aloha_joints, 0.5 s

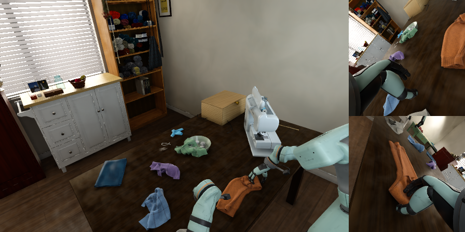R joints 64 64 -40 125 89 -76 36, 505 -116 18, 0 1 -100, 57 82 1, 33, tips 13 17 105, 18 62 105, 3 62 105. L joints 50 67 0 129 104 -115 75, 520 261 122, 0 -1 -100, -97 26 0, 35, tips 13 -16 104, 18 -63 106, 3 -63 105. Torso joints 77. Base. Camera 84 600 845, 77 -44 -47, -54 -84 -8
[0.868, 1.178, -0.006, 2.260, 1.820, -2.015, 1.303, 0.44, 0.013, -0.016, 0.104, 0.018, -0.063, 0.106, 0.003, -0.063, 0.105, 1.124, 1.122, -0.705, 2.189, 1.559, -1.321, 0.624, 0.41, 0.013, 0.017, 0.105, 0.018, 0.062, 0.105, 0.003, 0.062, 0.105, 0.077, 0.000, 0.000, 0.000]

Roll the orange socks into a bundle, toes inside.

[0.870, 1.179, -0.007, 2.260, 1.821, -2.015, 1.305, 0.43, 0.013, -0.016, 0.104, 0.018, -0.064, 0.105, 0.003, -0.064, 0.105, 1.139, 1.103, -0.719, 2.173, 1.556, -1.333, 0.631, 0.20, 0.013, 0.026, 0.105, 0.018, 0.055, 0.105, 0.003, 0.053, 0.105, 0.077, 0.000, 0.000, 0.000]
